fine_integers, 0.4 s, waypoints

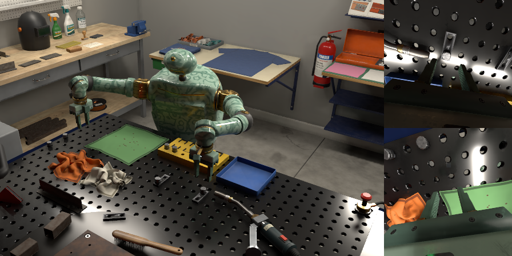R 446 -422 99, 0 1 -100, -96 27 0, 42. L 673 280 97, 0 -1 -100, -27 -96 1, 50. Base. Camera 1964 664 1026, -84 -28 -47, -32 95 1
44587,-42169,9879,-19001,24935,52,4172,67313,27991,9669,31020,-4227,100,4975,0,0,0

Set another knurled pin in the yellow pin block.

44882,-50908,8411,-19084,25035,-141,4173,67311,27997,9672,31025,-4227,99,4975,3,15,0
